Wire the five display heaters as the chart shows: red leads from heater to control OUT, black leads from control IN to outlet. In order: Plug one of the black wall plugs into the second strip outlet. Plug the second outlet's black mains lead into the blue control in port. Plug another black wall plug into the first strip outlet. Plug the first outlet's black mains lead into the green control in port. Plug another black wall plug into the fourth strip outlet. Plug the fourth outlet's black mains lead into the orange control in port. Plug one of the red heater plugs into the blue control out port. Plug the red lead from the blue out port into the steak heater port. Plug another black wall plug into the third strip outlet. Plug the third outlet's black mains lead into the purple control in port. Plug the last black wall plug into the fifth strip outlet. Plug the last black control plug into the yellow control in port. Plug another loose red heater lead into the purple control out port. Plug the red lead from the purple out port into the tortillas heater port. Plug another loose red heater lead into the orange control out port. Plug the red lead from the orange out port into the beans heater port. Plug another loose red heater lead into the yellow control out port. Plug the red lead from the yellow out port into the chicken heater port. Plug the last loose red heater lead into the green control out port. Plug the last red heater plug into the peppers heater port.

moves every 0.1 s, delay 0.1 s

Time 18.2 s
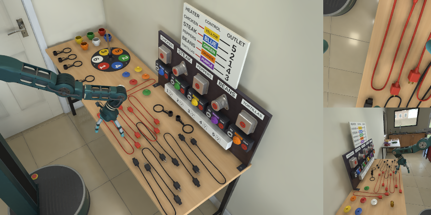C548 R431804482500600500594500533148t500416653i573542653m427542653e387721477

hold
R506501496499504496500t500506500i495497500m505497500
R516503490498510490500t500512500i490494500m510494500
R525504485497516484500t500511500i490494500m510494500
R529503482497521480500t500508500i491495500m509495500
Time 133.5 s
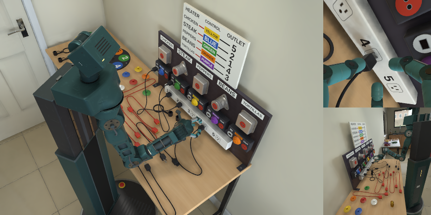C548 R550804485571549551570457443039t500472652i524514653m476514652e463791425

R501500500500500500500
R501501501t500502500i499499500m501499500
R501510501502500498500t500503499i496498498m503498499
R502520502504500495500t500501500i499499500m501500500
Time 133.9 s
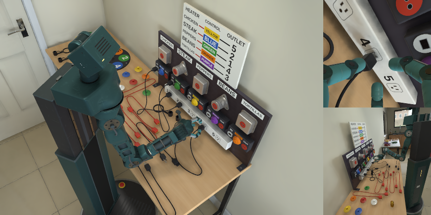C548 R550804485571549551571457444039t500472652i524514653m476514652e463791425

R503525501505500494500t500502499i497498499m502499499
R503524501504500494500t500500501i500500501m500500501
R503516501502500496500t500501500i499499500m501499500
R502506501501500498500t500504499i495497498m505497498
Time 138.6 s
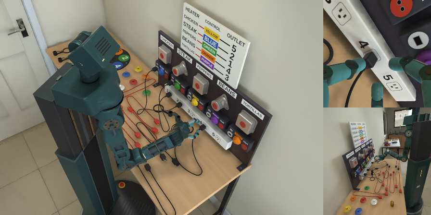C548 R546802483574540555567462437040t500472652i524514653m476514652e456792422

R479496499519508520500
R482502501520508522500
R484506502519507523500
R486508503518506523500
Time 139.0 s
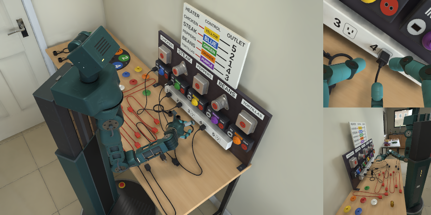C548 R536802483566546559563507423040t500472652i524514653m476514652e447793420

R488509503518506524500
R489510503517506524500
R489511502517506525500
R491511502516506525500
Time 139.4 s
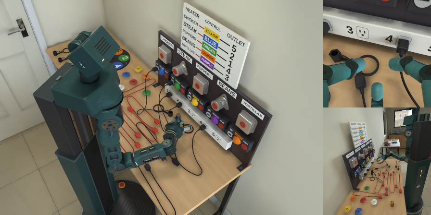C548 R531806484555552565549543424040t500472652i524514653m476514652e445793419

R493512501516506525500
R496513501516506525500
R498514500515507525500
R504515499514508525500
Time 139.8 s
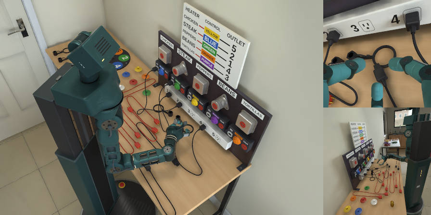C548 R528811485541554573520573435040t500472652i524514653m476514652e443793419

R508517498513508525500
R511516498510508521500
R512513498507507515500
R508508499504504508500
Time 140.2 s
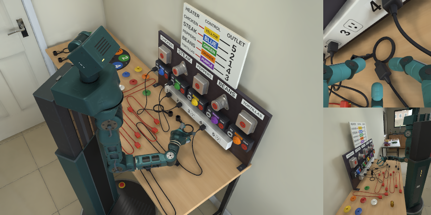C548 R532818484532553579484585449040t500472652i524514653m476514652e447793420

hold
hold
hold
R491503499499501500500
R482506497499502500500
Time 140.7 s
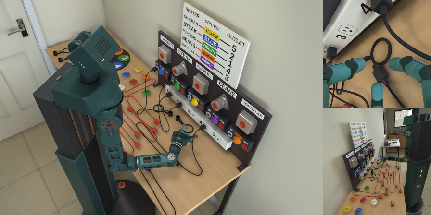C548 R533819484531553579481585451040t500472652i524514653m476514652e446793420

R477507497500503500500
R479508498500503500500
R487515499
R497522501
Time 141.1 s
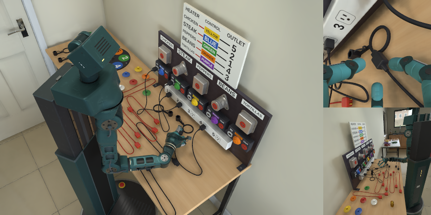C548 R524823483534553577479584451040t500472652i524514653m476514652e437792418

R504517509
R508508517
R510502521
R509501521
